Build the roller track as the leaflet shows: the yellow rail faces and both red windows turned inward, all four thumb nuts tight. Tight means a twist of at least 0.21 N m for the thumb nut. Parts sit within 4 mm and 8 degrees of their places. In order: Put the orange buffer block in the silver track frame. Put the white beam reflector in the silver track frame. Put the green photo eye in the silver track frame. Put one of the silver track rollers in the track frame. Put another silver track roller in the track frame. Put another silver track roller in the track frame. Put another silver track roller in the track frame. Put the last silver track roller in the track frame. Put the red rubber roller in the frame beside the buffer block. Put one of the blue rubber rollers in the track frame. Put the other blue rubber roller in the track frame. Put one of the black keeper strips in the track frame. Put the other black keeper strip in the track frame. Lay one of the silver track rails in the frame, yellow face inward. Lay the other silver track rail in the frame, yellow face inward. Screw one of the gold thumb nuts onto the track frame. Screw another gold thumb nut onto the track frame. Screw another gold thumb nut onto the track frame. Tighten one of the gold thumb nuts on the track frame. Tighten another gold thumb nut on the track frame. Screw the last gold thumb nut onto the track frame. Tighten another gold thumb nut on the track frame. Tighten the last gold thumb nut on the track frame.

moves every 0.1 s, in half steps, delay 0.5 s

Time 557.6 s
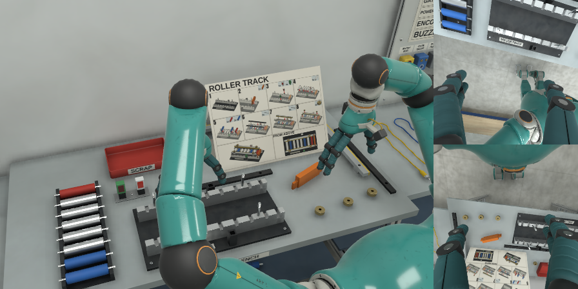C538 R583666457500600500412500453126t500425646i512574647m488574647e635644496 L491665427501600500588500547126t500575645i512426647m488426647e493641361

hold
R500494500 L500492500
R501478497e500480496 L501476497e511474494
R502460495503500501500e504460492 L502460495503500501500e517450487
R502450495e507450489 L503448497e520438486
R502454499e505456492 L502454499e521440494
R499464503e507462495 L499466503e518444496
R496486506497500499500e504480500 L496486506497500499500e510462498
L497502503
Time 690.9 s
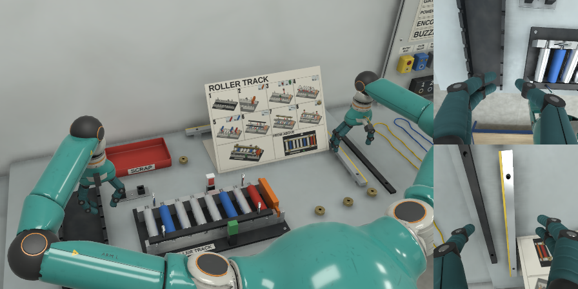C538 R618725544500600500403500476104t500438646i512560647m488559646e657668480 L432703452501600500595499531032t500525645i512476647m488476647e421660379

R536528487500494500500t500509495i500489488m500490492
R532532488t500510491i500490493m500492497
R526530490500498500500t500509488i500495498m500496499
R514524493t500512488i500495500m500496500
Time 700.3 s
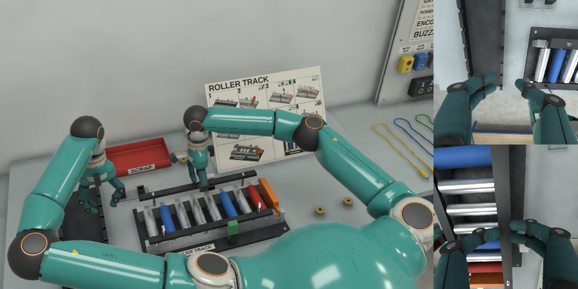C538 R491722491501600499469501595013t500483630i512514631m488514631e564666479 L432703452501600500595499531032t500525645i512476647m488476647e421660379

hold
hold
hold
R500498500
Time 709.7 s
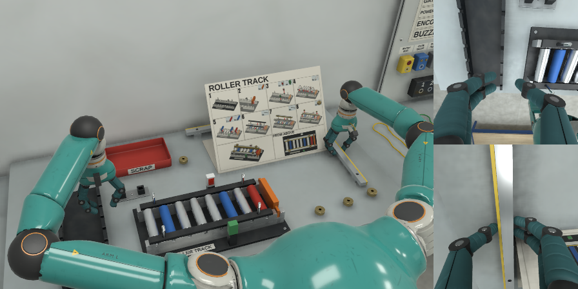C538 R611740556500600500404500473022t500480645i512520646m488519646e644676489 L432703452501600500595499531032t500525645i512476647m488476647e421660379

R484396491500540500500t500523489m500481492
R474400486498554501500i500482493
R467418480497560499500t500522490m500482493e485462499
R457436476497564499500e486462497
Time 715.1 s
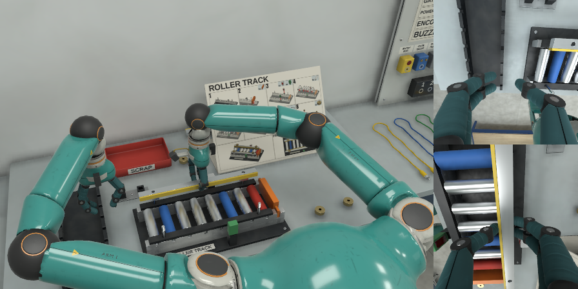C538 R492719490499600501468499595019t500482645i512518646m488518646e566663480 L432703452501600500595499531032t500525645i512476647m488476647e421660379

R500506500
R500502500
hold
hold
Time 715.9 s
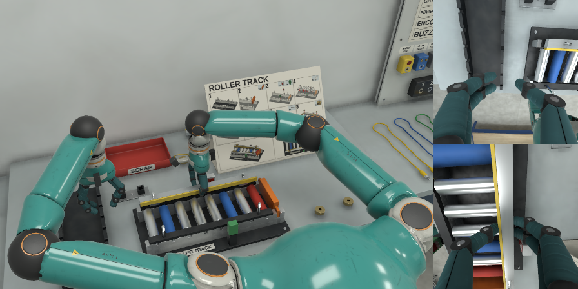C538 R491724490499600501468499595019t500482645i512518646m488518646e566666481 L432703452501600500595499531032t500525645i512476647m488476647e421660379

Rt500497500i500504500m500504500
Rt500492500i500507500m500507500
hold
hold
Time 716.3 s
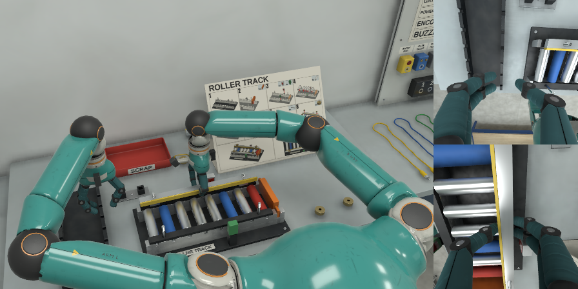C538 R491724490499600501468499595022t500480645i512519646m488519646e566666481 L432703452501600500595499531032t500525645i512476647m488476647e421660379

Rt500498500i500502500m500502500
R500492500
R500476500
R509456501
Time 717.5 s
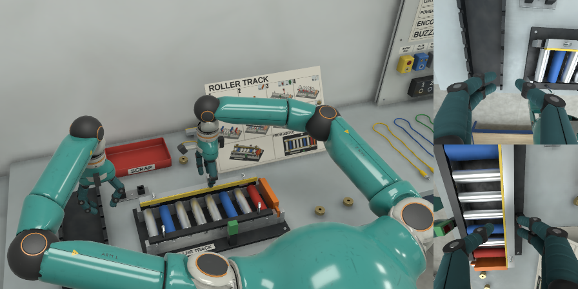C538 R503710490499600501468499595039t500471645i512528646m488527646e578657485 L431703452501600500595499531032t500525645i512476647m488476647e421659379

R618492507e613494498
R616492508e613490488
R612492507
R598494506
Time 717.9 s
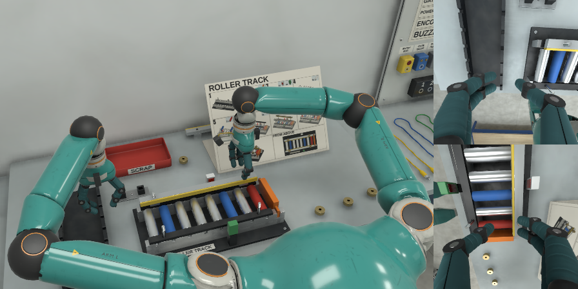C538 R528706492499600501468499595039t500471645i512528646m488527646e603655491 L432703452501600500595499531032t500525645i512476647m488476647e421660379

R572496503
R544496503
R520498501
hold
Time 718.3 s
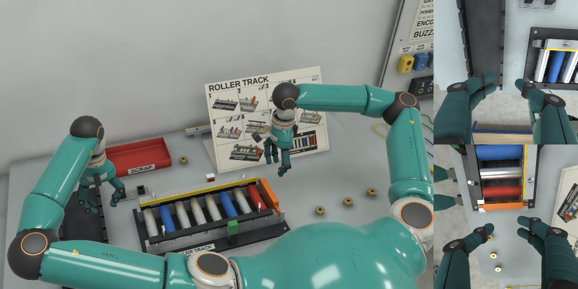C538 R553704493499600501469498595039t500471645i512528646m488527646e628654489 L432703452501600500595499531032t500525645i512476647m488476647e421659379

hold
hold
B504503500
B512509500
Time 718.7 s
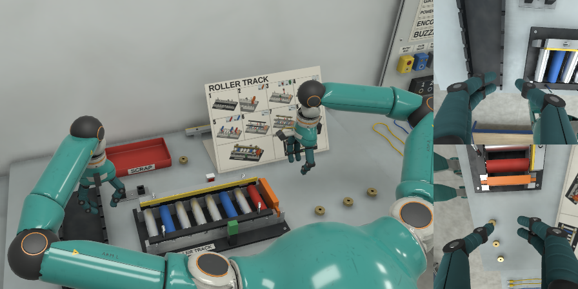C538 R564703494499600501468499595039t500471645i512528646m488527646e638654486 L432703452501600500595499531032t500525645i512476647m488476647e421659379

B521516500
B530523500
B537528499
B541531499
B543533500
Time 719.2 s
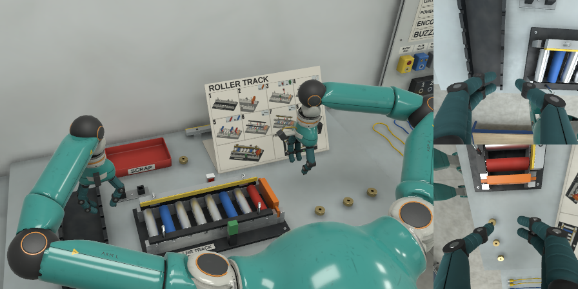C538 R563703495499600501468499595039t500471645i512528646m488527646e636654488 L430702453500600500595500531032t500525645i512476647m488476647e419659381

B543533500
B541531499
B536527499
B529521500
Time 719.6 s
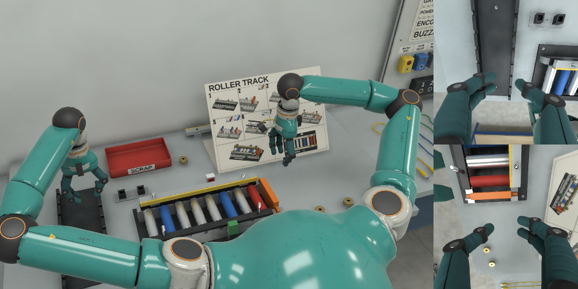C538 R549703504499600501469499595039t500471645i512528646m488527646e626654495 L417703462501600500595499530032t500525645i512476647m488476647e409659388

B520515500
B510508500
hold
hold
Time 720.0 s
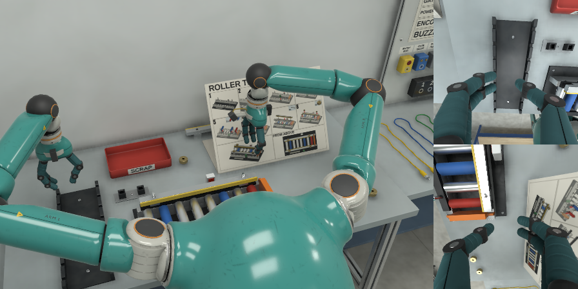C538 R528703519500600501469499595039t500471645i512528646m488527646e603654511 L395703477501600500595499530032t500525645i512476647m488476647e386659405

hold
hold
hold
hold
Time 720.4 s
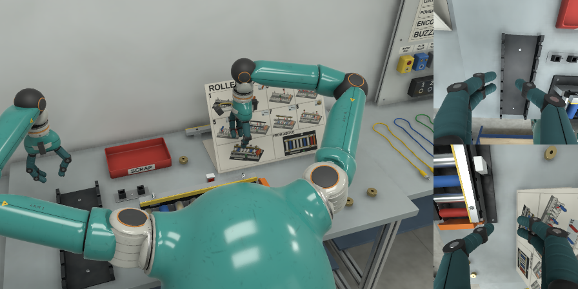C538 R522703523500600500469500595039t500471645i512528646m488527646e597654515 L389703482501600499595499530032t500525645i512476647m488476647e380659409

hold
L520504518t500499500i500501500m500501500
L540510543502500499500
L562516569506502500500
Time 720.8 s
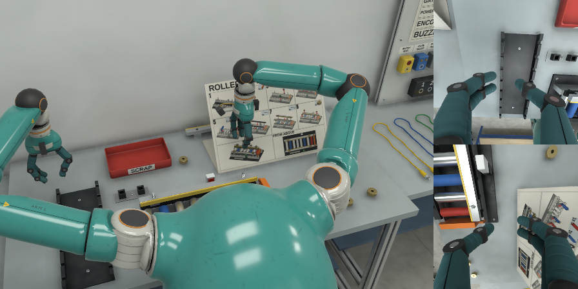C538 R523703523500600501469499595039t500471645i512528646m488527646e597654515 L390703481501600500595499530032t500525645i512476647m488476647e380659408

L579518586513504500500
L590520592519506499500
L590520592523508500500
L590520592525508499500e519512572
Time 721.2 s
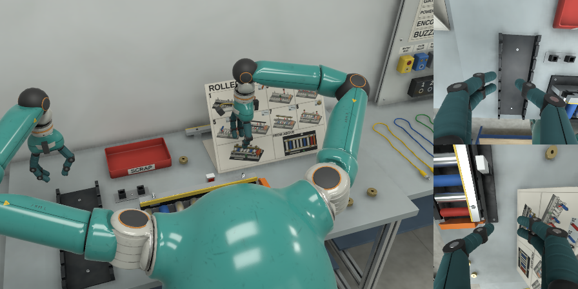C538 R523703522500600501469499595039t500471645i512528646m488527646e597654515 L393704484501600500595499530031t500524645i512476647m488476647e380660410

L590520592525508497500
L590522592525510497500
L589522595526510496500
L588522593526508496500
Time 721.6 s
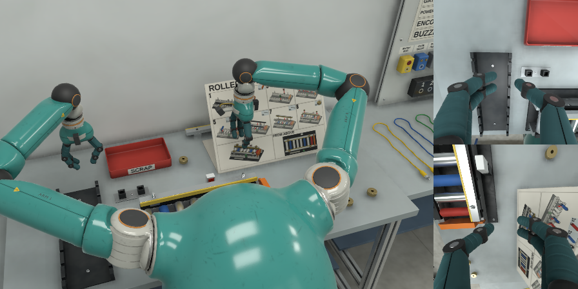C538 R523703523500600501469499595039t500471645i512528646m488527646e597654515 L412708505501599512596496526030t500524645i512477647m488477647e382665430

L588522593526508496500
L589522595526508496500
L588522593525508497500e552524564
L588522593526508496500e557524562
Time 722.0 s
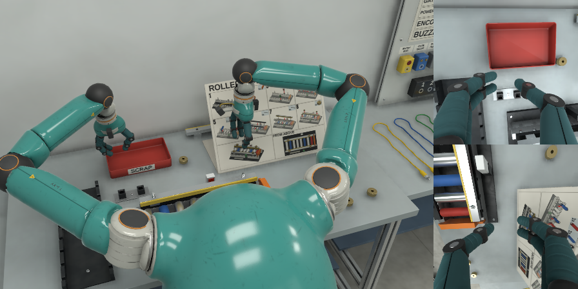C538 R523703523500600501469499595039t500471645i512528646m488527646e597654515 L432713525505595530598490518030t500524645i512477647m488477647e389669447

L588522593526508495500e560528559
L586526594524508495500
L585526596524508495500
L585526594519506495500
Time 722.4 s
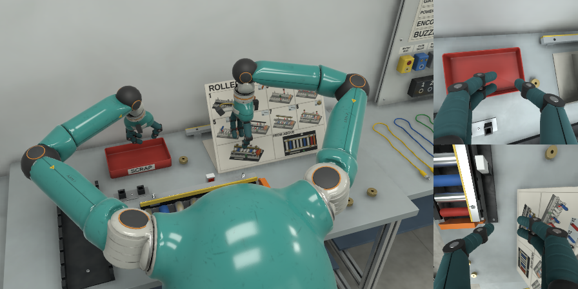C538 R523703523500600501469499595039t500471645i512528646m488527646e597654515 L452717546509588546598485510030t500524645i512477647m488477647e399675462

L576528589514504497500
L556526569
L533526548504500500500
L512516526
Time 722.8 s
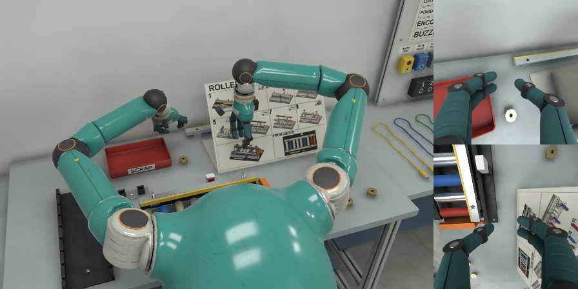C538 R523703523500600501469499595039t500471645i512528646m488527646e597654515 L471722567516579560598480501030t500524645i512477647m488477647e414681475

hold
hold
hold
hold
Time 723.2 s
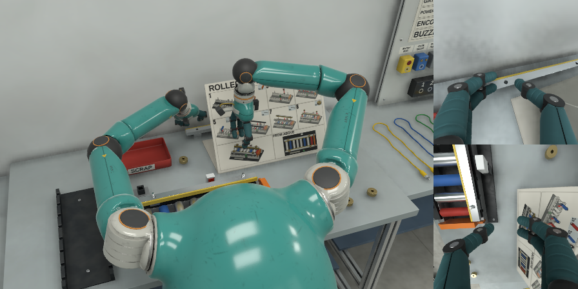C538 R523703523500600501469499595039t500471645i512528646m488527646e597654515 L484727581518575564598478498030t500524645i512477647m488477647e429685482

L517506504
L533510507
L533514507
L521516505
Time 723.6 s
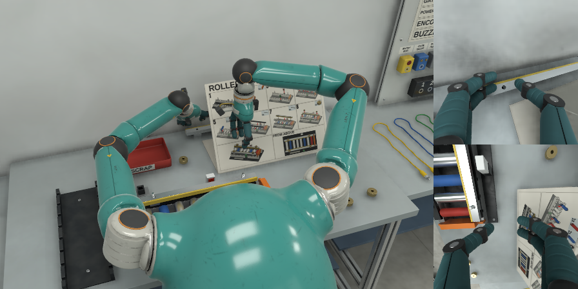C538 R523703523500600501469499595039t500471645i512528646m488527646e597654515 L485728583518574564598479498030t500524645i512477647m488477647e432686483

L511512502
hold
hold
L500500500
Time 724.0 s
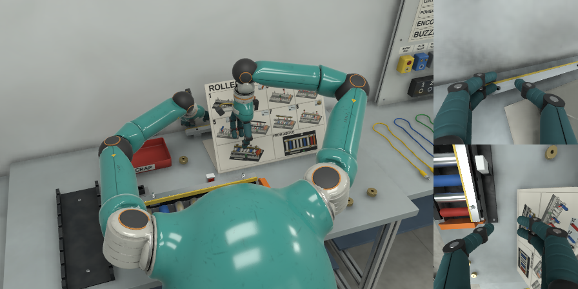C538 R523703523499600501469499595039t500471645i512528646m488527646e597654515 L490730584518574564598479497030t500524645i512477647m488477647e437687485

L500504500
L500508500
L500510500
L500510500
L500510500
L500510500
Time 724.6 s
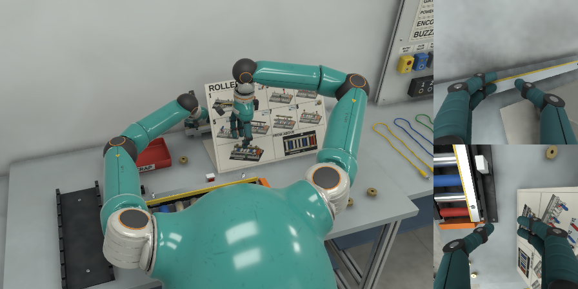C538 R523703523499600501469499595039t500471645i512528646m488527646e597654515 L491732584518574564598479498030t500524645i512477647m488477647e438688485

L500500500
Lm500498501
hold
hold
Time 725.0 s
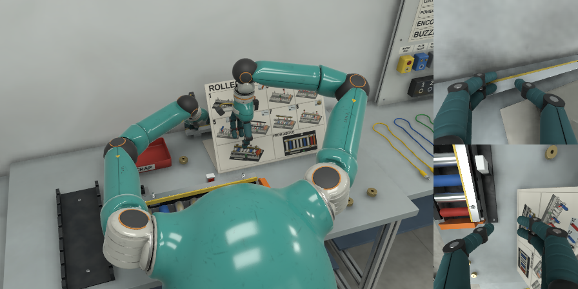C538 R523703523499600501469499595039t500471645i512528646m488527646e597654515 L491734584518574565598479498030t500524645i512477647m488478646e438688485

hold
hold
L497500499
L485502495
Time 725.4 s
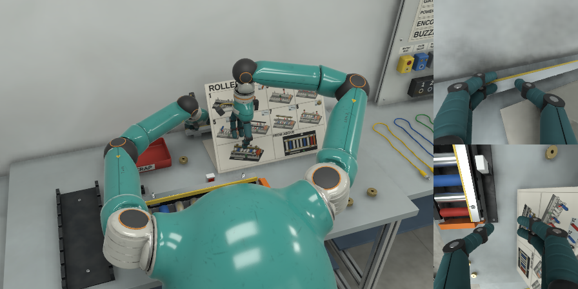C538 R523703523499600501469499595039t500471645i512528646m488527646e597654515 L491734584518574564598479498029t500524645i512477647m488478647e439688485

L469504492
L453504488m500498500
L445504484501496502500m500497500
L438504483501492504500
L438504483502490506500m500495501
L436504483502488506500
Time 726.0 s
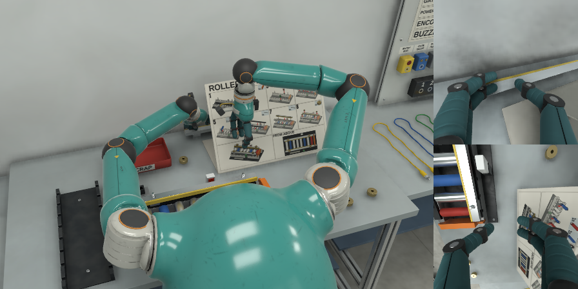C538 R523703523499600501469499595039t500471645i512528646m488527646e597654515 L488734583518574565598479498029t500524645i512477647m488479646e435689484

L435504482502488506500
L435504482503488507500m500494502
L436504483503488507500
L436504483500488506500m500493502
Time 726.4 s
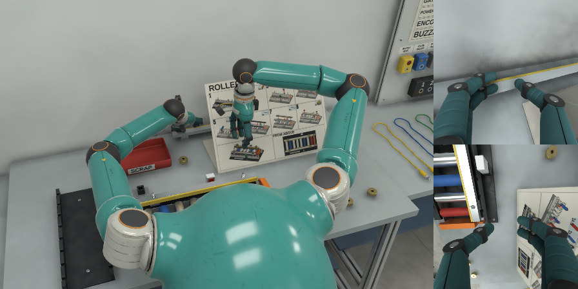C538 R523703523499600501469499595039t500471645i512528646m488527646e597654515 L475734580513574566598481502029t500524645i512477647m488479646e425689480

L434504482500488506500
L434504482502488506500
L435504482503486507500m500494502
L436504483503486507500
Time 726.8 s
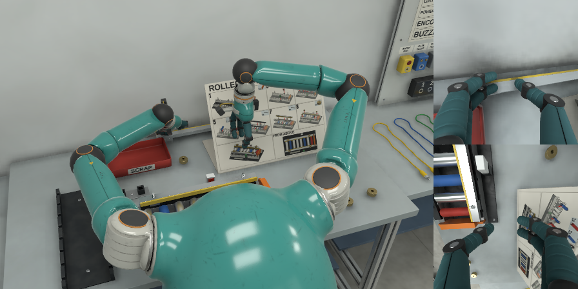C538 R523703523499600501469499595039t500471645i512528646m488527646e597654515 L462734576503573569598486510029t500524645i512477647m488479646e416688475

L436504483502488506500m500494501
L434504482502490506500
L434504482501492504500
L434504482
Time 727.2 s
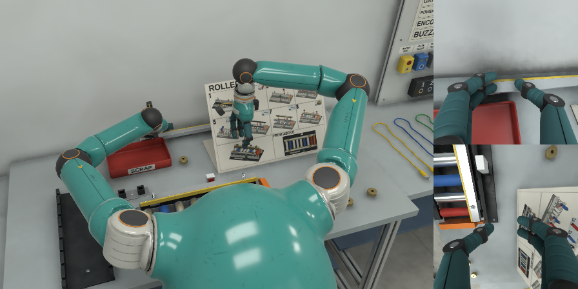C538 R523703523499600501469499595039t500471645i512528646m488527646e597654515 L447735572493571570598490519030t500524645i512477647m488477647e408688470

L435504482500498500500
L434504482
L434504482
L433504480m500496501
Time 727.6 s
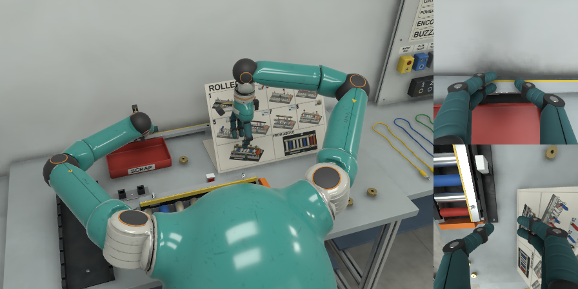C538 R523703523499600501469499595039t500471645i512528646m488527646e597654515 L434735568485570570596494526030t500524645i512477647m488476647e402688465

L433504480
L434504482
L434504482
L433504480m500496502
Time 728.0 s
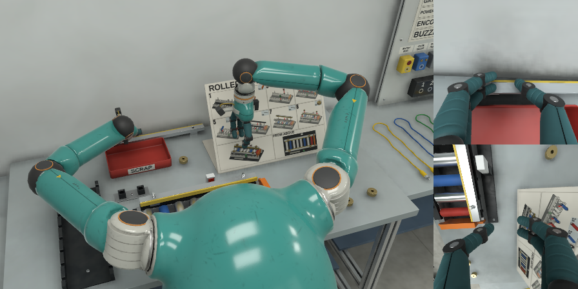C538 R523703523499600501469499595039t500471645i512528646m488527646e597654515 L420735564484569570596494527030t500524645i512477647m488476646e395687457

L433504480
L434504482
L434504482
L433504480
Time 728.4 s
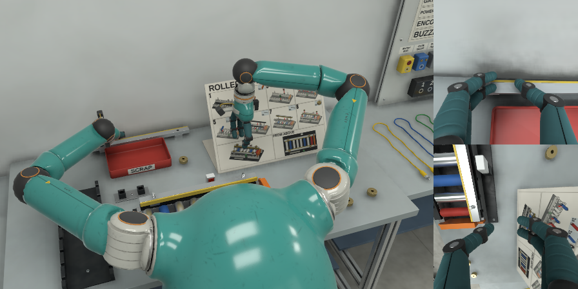C538 R523703523499600501469499595039t500471645i512528646m488527646e597654515 L406735560484569570596494527030t500524645i512477647m488477646e389685449

L433504480
L433504480
L433504480498500501500
L433504480m500494501
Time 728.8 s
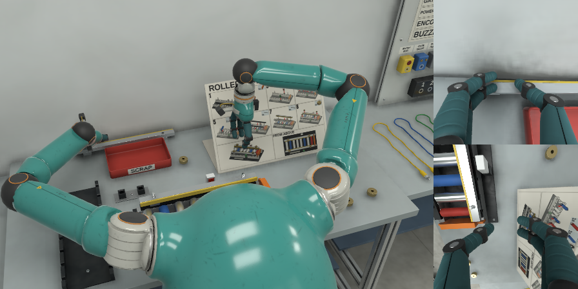C538 R523703523499600501469499595039t500471645i512528646m488527646e597654515 L392735556484569570596494527029t500524645i512477647m488478647e385684442

L434504482
L433504480
L434504478
L439504469
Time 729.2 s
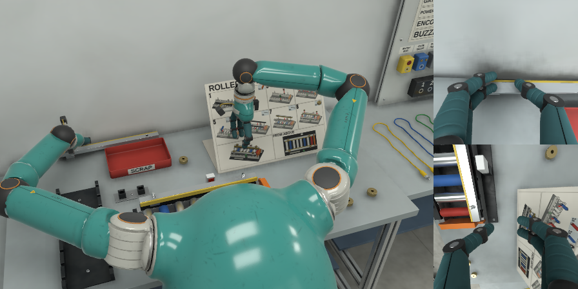C538 R523703523499600501469499595039t500471645i512528646m488527646e597654515 L378735551484569570596494527030t500524645i512477647m488478647e383683437

L448504460
L465504447
L483504438
L499504434m500496500
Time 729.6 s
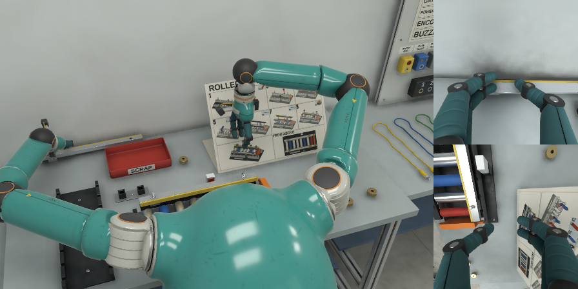C538 R523703523499600501469499595039t500471645i512528646m488527646e597654515 L366735548484570570596495527030t500524645i512477647m488477647e382682434

L510504434m500497500
L515504437m500498500
L517504436m500499500
L516504441m500500501
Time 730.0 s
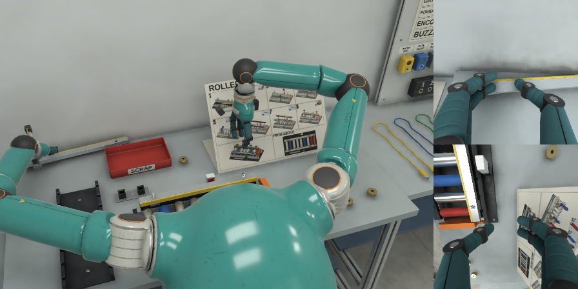C538 R523703523499600501469499595039t500471645i512528646m488527646e597654515 L356735536484569570596495527031t500524645i512477647m488475647e378680423

L515504449m500501500
L511504462
L509504473m500501500
L506504487
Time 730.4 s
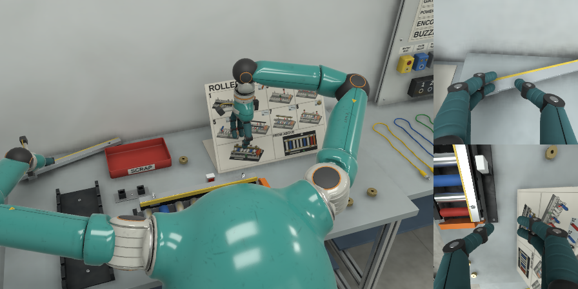C538 R523703523499600501469499595039t500471645i512528646m488527646e597654515 L359735524484569570596495528031t500524645i512477647m488474647e377675413

Lm500501500
hold
hold
L503482501497494499500
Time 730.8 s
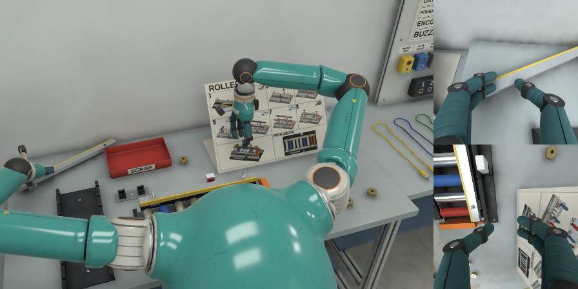C538 R523703523499600501469499595039t500471645i512528646m488527646e597654515 L361735514484569570596495528030t500524645i512477647m488476647e378669403

L506466504494482496500t500505500i500496500m500496500
L509466514486458490500i500495500m500495500
L511478519476432488500
L513486523475418484500t500502500
L513490523475414479500
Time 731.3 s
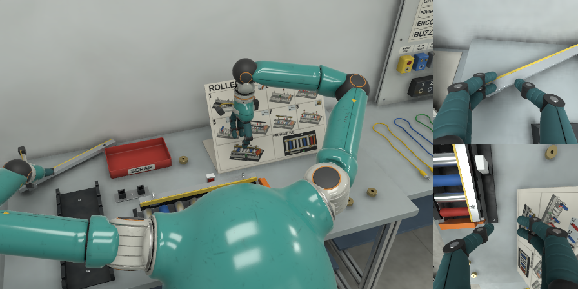C538 R523703523500600501469499595039t500471645i512528646m488527646e597654515 L362734513483570569596495529030t500524645i512477647m488477647e378668402

L515494524478414474500e523528624
L518498525482412470500e534520624
L519502527488412468500e541516615
L518504525492414467500
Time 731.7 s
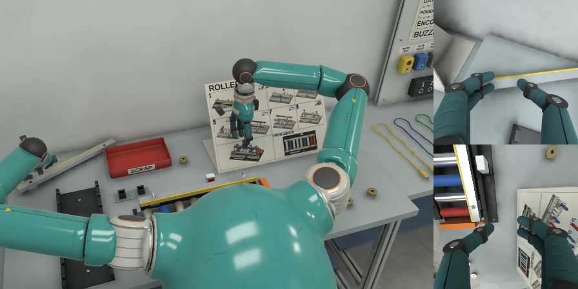C538 R523703523500600501469499595039t500471645i512528646m488527646e597654515 L363729515464581546574494567039t500529645i512472647m488472647e378673414

L515504524498416467500
L515508522504416466500
L512510521510418469500
L510514520511422472500
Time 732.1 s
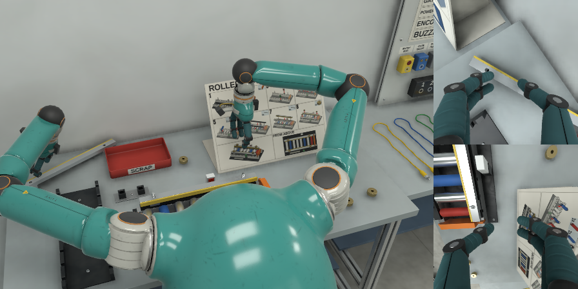C538 R523703523500600501469499595039t500471645i512528646m488527646e597655515 L366728520466593510517496599040t500529645i512472647m488472647e384678440

L508522516510444481500
L509528512507470489500
L505520507505488496500
L501508504502496499500
